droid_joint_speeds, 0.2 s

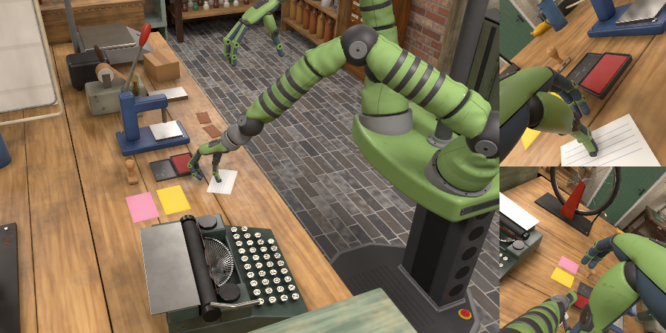R joints -23 4 6 105 -42 52 43, 547 -136 439, 0 0 -100, 100 0 0, 118, tips 15 -28 141, 23 110 144, 6 110 144. L joints -51 72 -25 82 -41 -1 53, 663 -229 19, 8 -5 -100, -86 50 -10, 43, tips 13 -14 146, 23 -72 144, 6 -72 143. Torso joints 518. Camera 1034 1001 945, -31 -76 -57, -93 38 0

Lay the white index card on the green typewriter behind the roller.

[0.00, 0.00, 0.00, 0.00, 0.00, 0.00, 0.00, 0.00, 0.000, 0.000, 0.000, 0.000, 0.000, 0.000, 0.000, 0.000, 0.000, -0.51, -0.01, -0.35, 0.50, 0.34, -0.30, 0.08, 0.58, 0.004, 0.016, 0.002, 0.000, 0.000, 0.000, 0.000, 0.000, 0.000, 0.000]
